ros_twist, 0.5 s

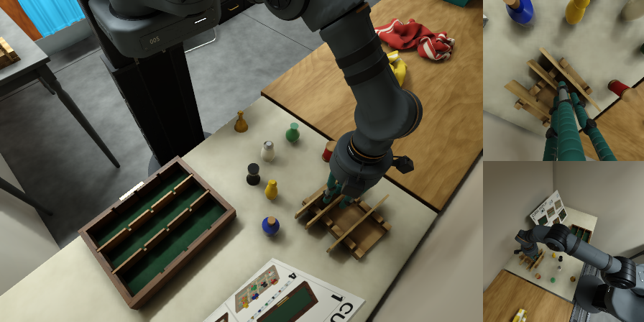R 675 132 52, 0 0 -100, -100 -3 0, 29. Base. Camera 780 -206 672, -45 30 -84, 59 80 -3

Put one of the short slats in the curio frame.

twist: {linear: {x: 0.001, y: 0.000, z: -0.037}, angular: {x: 0.00, y: 0.00, z: 0.00}}
gripper: {position: 0.029}
cmd_vel: {linear: {x: 0.000, y: 0.000}, angular: {z: 0.000}}
